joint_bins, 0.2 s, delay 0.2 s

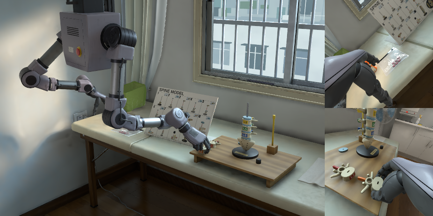R joints -17 3 95 -35 -55 99, 387 -370 78, 36 10 -93, 26 -97 0, 37, tips 15 20 124, 23 72 125, 5 72 125, -12 41 57, -27 39 53. L joints -53 13 133 0 -43 13, 200 305 145, 0 0 -100, -100 0 0, 96, tips 15 12 123, 26 -105 124, 5 -106 125, -16 -106 122, -40 -102 103. Torso joints 470. Base. Camera -850 -1684 866, 57 76 -30, 80 -61 -1

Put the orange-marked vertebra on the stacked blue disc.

130 131 146 136 112 118 59 128 128 128 128 128 128 128 128 128 128 128 128 128 128 128 128 128 128 128 128 128 255 128 128 128 128 128 128 128 128 128 128 128 128 128 128 128 128 128 128 128
